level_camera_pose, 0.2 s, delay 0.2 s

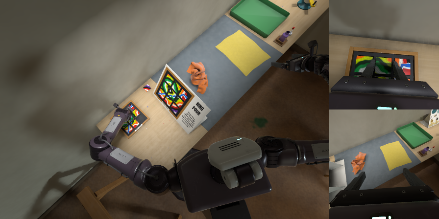R 590 809 536, -23 73 64, 94 -2 35, 110. L -361 1220 390, -33 88 35, 71 -1 70, 51. Base. Camera 1251, -5 95 32, 100 5 0
R647702384477573564594498535110 L410805348467588535571499570051 B500500500

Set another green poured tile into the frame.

R647702384478573564594498535110 L410802348467588535571499570051
